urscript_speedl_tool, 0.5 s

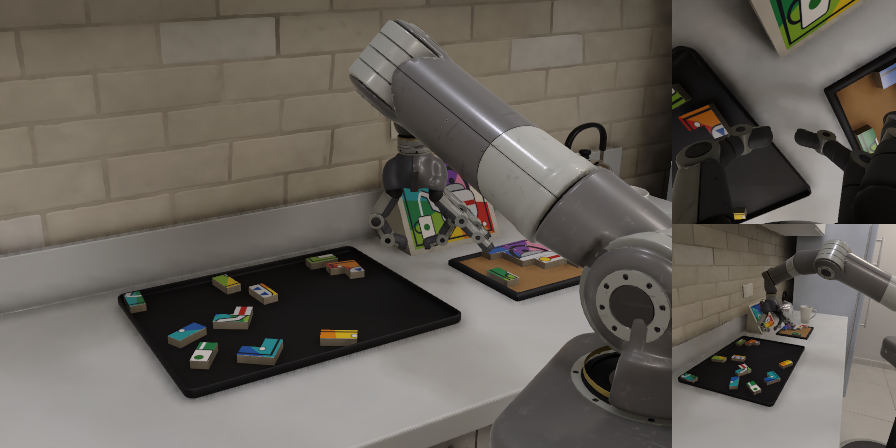R 137 507 1330, 3 100 -2, 99 -3 -10, 26, tips 0 -26 158, 30 125 157, 0 23 160, -30 125 156. Base. Camera 562, 0 33 94, 100 1 0

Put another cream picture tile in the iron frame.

speedl(in_tool([-0.029, -0.184, 0.023, -0.01, 0.05, -0.71]), a=5)
rq_move(211)
set_thumb([0.000, 0.000, 0.000])
set_index([0.000, 0.000, 0.000])
set_middle([0.000, 0.000, 0.000])
set_ring([0.000, 0.000, 0.000])
set_base([0.000, 0.000, 0.000])
